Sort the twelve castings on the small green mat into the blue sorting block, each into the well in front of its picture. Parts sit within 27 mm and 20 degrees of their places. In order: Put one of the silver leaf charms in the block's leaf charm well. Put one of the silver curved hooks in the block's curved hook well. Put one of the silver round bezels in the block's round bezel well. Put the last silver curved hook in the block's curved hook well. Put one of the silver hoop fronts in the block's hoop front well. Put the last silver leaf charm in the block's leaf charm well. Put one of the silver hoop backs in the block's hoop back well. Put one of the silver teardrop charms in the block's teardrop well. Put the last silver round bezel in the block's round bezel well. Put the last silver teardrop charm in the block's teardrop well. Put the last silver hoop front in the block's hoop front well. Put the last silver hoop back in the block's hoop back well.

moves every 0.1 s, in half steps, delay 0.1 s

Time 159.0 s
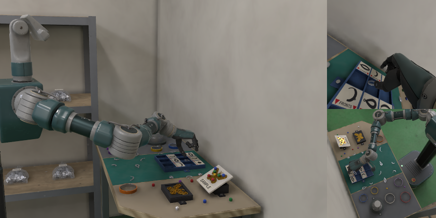C513 R531632621533594509590466528028t515517624i515577626m506544574r490540566l479539559e467591530

hold
hold
R498506501
R498512501502500501500
R499518502
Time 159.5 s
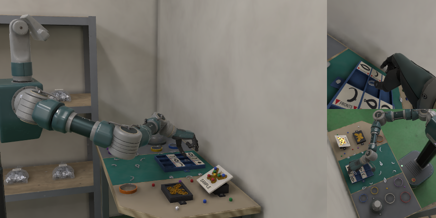C513 R531633622533594509590466528028t515517625i515577626m506544574r490540566l479539559e467591531

R499516502
R498514501
R498508501
R498504501
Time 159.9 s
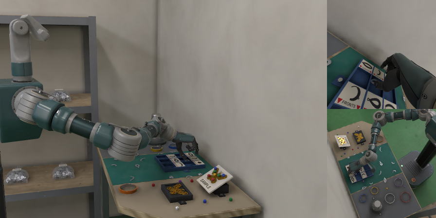C513 R531636622533594510590466527028t515517625i515577626m506544574r490540566l479539559e467593531

hold
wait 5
R496496501
hold
R498498501
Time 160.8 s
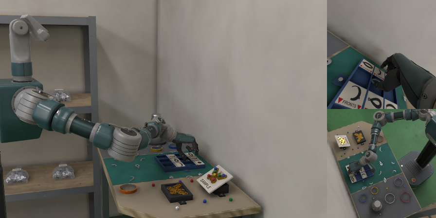C513 R531636622533594510590466527028t515517625i515577626m506544574r490540566l479539559e466593531

hold
hold
R498500501
R499500502
R499502502
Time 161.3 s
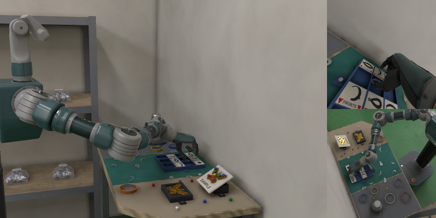C513 R532636622533594510590466527028t515517625i515577626m506544574r490540566l479539559e466593531

R498502501
hold
R496500499
R494500498
hold
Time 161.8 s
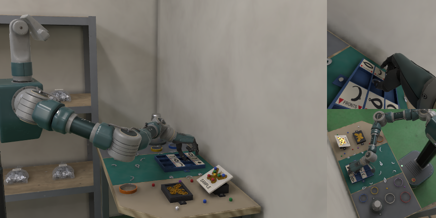C513 R532637622533594510590466527028t515517625i515577626m506544574r490540566l479539559e466593532

R494500500
hold
R494500500
hold
